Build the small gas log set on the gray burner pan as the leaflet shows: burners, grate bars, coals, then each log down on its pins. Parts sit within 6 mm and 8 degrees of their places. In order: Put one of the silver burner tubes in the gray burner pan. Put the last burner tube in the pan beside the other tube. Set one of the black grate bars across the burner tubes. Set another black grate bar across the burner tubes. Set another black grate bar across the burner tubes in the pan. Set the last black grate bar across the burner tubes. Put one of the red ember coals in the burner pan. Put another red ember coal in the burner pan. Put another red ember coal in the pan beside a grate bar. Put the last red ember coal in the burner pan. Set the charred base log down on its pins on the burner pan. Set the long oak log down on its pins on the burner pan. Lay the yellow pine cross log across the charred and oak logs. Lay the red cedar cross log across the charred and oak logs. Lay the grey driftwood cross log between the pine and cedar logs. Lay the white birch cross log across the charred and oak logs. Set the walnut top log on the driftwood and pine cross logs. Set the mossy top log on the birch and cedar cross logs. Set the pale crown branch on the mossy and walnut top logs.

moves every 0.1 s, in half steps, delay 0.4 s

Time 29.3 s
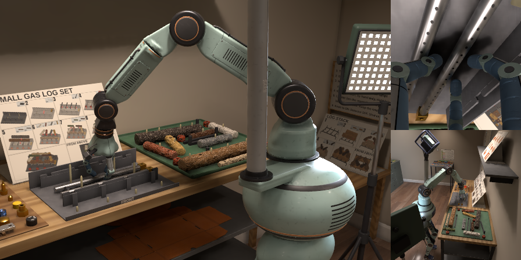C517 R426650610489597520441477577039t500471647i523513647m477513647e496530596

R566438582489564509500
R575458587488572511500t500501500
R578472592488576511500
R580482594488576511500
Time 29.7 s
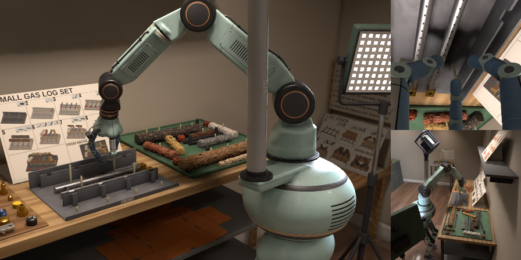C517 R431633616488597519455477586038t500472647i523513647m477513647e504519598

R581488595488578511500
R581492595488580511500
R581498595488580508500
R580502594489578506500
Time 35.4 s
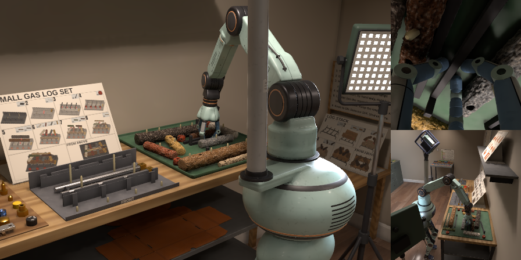C517 R516653715493600501559505419020t500480646i513508645m484509646e543528659

Ri497494498m502495499
Rm501494499
Ri497493498
R501496499
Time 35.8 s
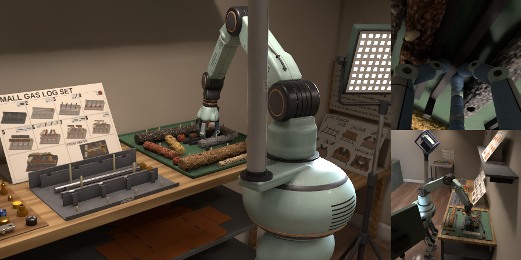C517 R516653715493600502559506419008t500483645i507507643m493507643e542528659

R501482499i495495496m505495496
R494464495500498500500
R488452486500494500500
R474450466500486500500
R456456441500478500500
R438462422499470499500
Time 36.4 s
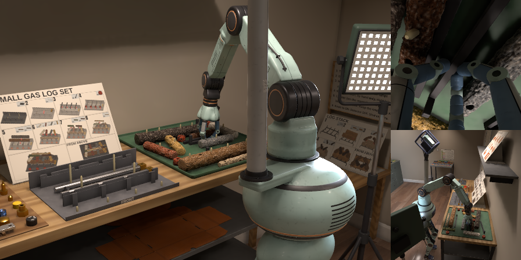C517 R516652715493600501559505419008t500483645i507506643m492506643e543527658

R429466411499466499500
R426472406500464500500
R427476407500464500500
R426480406499462501500
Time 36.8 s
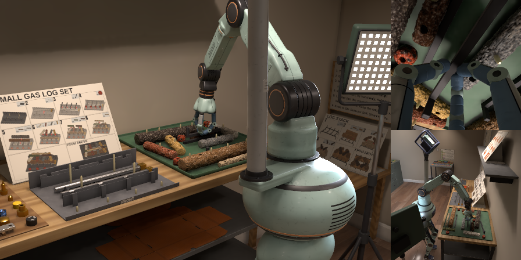C517 R512643709493600501565506424008t500483645i506506643m493506643e541519651

R425482405497462500500
R426484403497462500500
R424484405499462501500
R426488406499464501500
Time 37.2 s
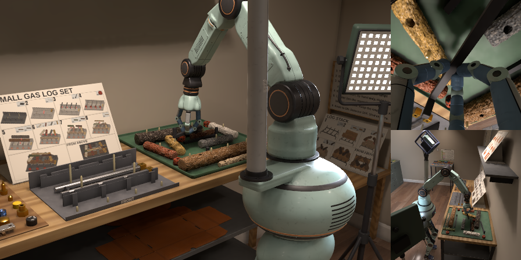C517 R494636687494600499584505446008t500483645i506506643m493506643e535512639

R426490406499464501500
R424490405499464501500
R426490406497464503500
R424492405497462503500
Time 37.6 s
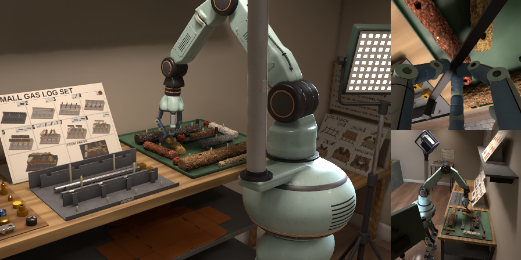C517 R478633666494600497596505472008t500483645i506506643m493506643e528509629

R424494405497462503500
R426496406497464503500
R424498405497464503500
R424500405497464503500
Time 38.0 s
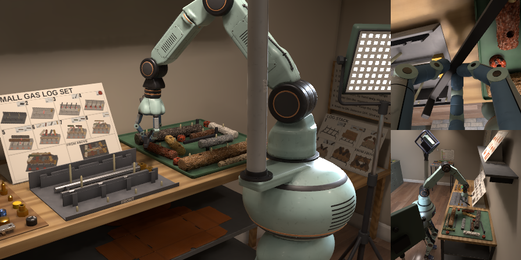C517 R461631645495600495600505499008t500483645i506506643m493506643e521509619

R426504406499464504500
R426508409499464504500
R431510413497466503500
R440514424497470503500
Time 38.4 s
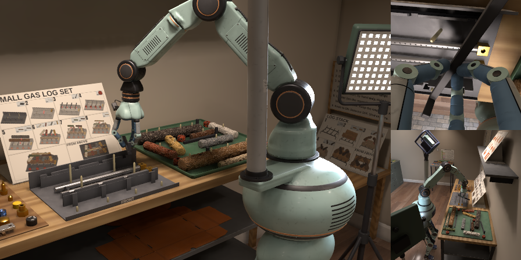C517 R444630624495600493596507527008t500483645i506506643m493506643e513513610

R452520440499476504500
R467522459499484504500
R482520478499492501500
R492514490499496501500
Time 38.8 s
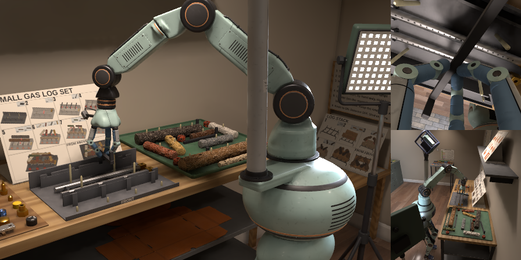C517 R428631604496599491585508552008t500483645i506506643m493506643e503521601

hold
hold
hold
hold
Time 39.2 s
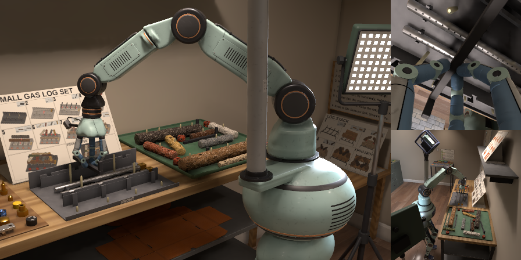C517 R421636594496599490577510563008t500483645i506506643m493506643e497528597

R506506500504500501500
R508512497507500501500
R504518498
R499522504
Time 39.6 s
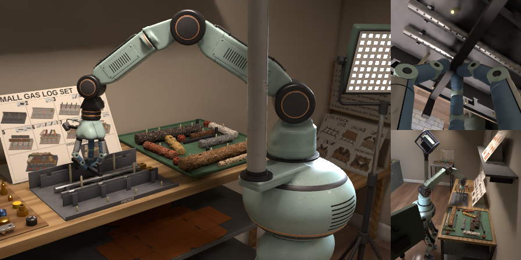C517 R420637594496599489577510563008t500483645i506506643m493506643e497529597

R497522506
R499518501
R501514499
R501514499
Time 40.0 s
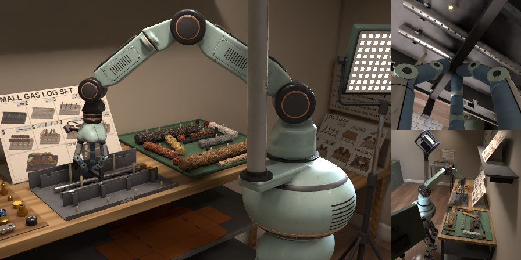C517 R421639594495600492577509564008t500483645i506506643m493506643e496529596

hold
R500508500
hold
hold
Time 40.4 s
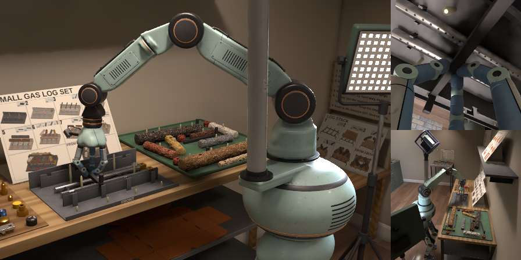C517 R421643594495600492577509564007t500483645i506506642m493506642e495531596

R500498500
R500488500
R500476500
R500468500
R503474500
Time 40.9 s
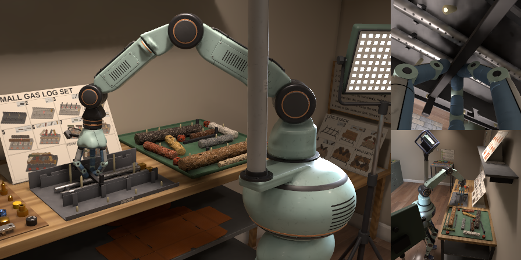C517 R421644594495600492577509564007t500483645i506506642m493506642e495531596

R500482500
R500490500
R500496500
hold
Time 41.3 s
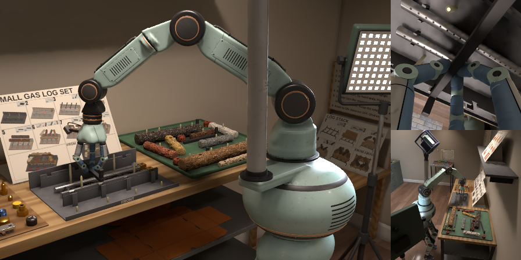C517 R421639594495600492577509564007t500483645i506506642m493506642e496529596

hold
R501502499493498496500
R501508496487498494500
R500510497487498494500
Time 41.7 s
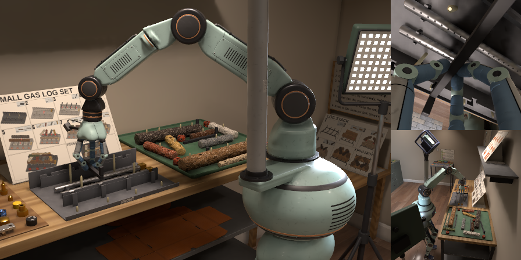C517 R421638594495600492577509564007t500483645i506506642m493506642e497528596

R500510500490498496500
R497516503
R497520506
R497520506
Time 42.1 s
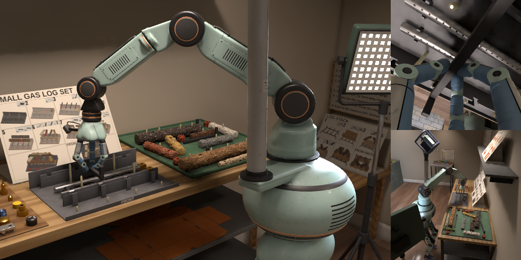C517 R421639593498599488576510564007t500483645i506506642m493506642e496530597

R497518503
R497512503
R499510501
hold
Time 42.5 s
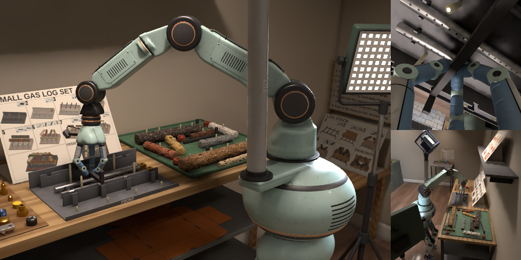C517 R421643594500599483576511564007t500483645i506506642m493506642e494533598

R499504501
hold
hold
Rt500505498i498497499m503498499
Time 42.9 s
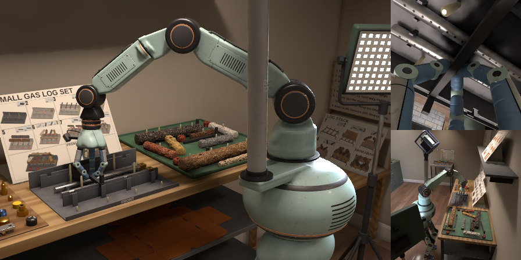C517 R421645594500599483576511564007t500483645i505506642m493506642e493535599

Rt500501500i499500500m501500500
Rt500498500i502501500m498501500
Rt500496500i504502500m496502500
Rt500496500
Rt500497500m497501500
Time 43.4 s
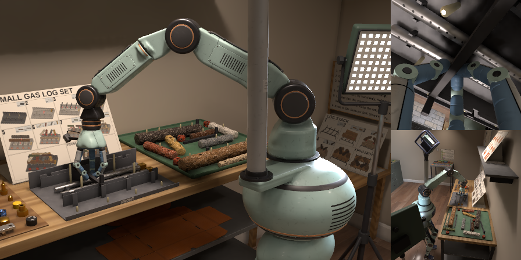C517 R421646594500599483576511564008t500482645i506507642m493506643e493535599

Rt500499500i506502501m495502501
Rt500499501i508503503m493503503
Ri509503503m492503503
R500496500t500499501i507502503
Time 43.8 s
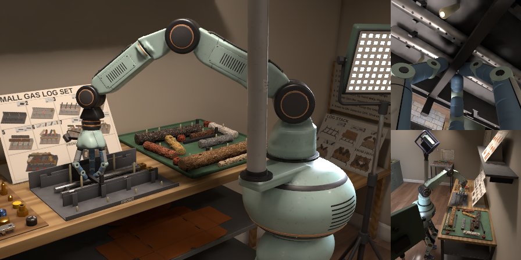C517 R421646594499599483576511564015t500479646i509508642m490508643e493535599

R500488500t500499500m496501502
R500474500i503501501
R508458515501504499500
R518444540501512499500m499500500
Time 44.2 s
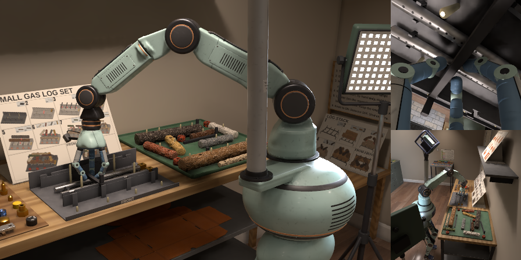C517 R421646594499599483576511564027t500477647i517511645m483511645e493535599

R532442569501520499500
R544450594504526498500
R549460609506530497500
R551470611506530497500
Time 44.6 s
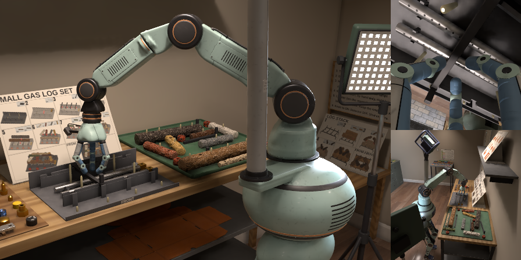C517 R422640595500599484577511563031t500476647i520512646m480512647e495532599

R552476612504530498500
R554480616504532498500
R552484615504532498500
R552488615504532498500
